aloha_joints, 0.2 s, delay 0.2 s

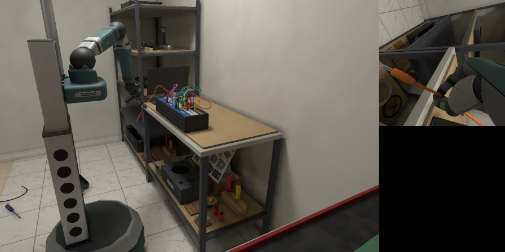R joints -47 60 110 -40 -53, 458 398 830, 60 -6 -80, 7 100 -3, 0, tips 11 42 122, 18 48 124, 6 45 63. Torso joints 734. Base. Camera -4 -1337 1339, 40 85 -35, 90 -43 0
[-0.816, 1.054, 1.925, -0.691, -0.918, 0.00, 0.011, 0.042, 0.122, 0.018, 0.048, 0.124, 0.006, 0.045, 0.063, 0.734, 0.000, 0.000, 0.000]

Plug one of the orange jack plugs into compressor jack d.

[-0.824, 0.838, 1.981, -0.555, -0.921, 0.00, 0.016, 0.047, 0.121, 0.019, 0.044, 0.121, 0.007, 0.045, 0.063, 0.734, 0.000, 0.000, 0.000]
